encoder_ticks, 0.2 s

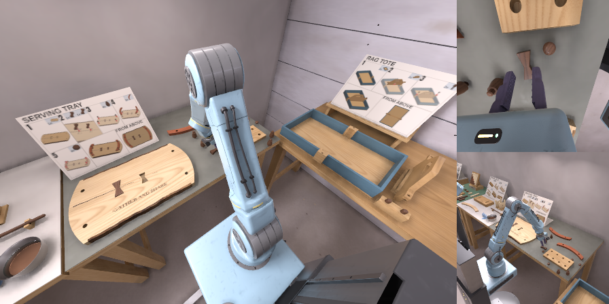R joints 4 26 -5 121 -40 37 -90, 481 -126 56, 3 -32 -95, -99 -13 2, 30. Torso joints 481. Base. Camera 4 139 616, 54 -39 -75, -58 -81 0
2098,2345,1986,3426,1590,2470,1023,30,481,0,0,2048

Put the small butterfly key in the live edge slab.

2093,2347,1979,3430,1579,2462,1031,30,481,0,0,2048
